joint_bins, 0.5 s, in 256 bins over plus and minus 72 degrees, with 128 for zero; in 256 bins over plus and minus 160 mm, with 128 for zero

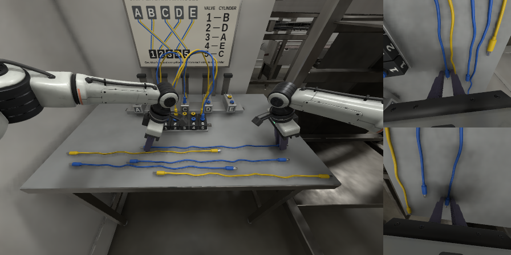R joints 90 49 -97 91 71 -100 -48, 504 -382 17, 1 -42 -91, 100 1 0, 21. L joints 101 18 -113 84 92 -94 -26, 497 185 18, -1 42 -91, -100 -2 0, 21. Torso joints 308. Base. Head 0 43. Camera 153 0 442, 73 0 -68, 0 -100 0

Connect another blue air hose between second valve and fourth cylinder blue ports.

128 128 129 128 129 128 127 15 128 129 129 129 128 128 128 15 128 128 128 128 128 128
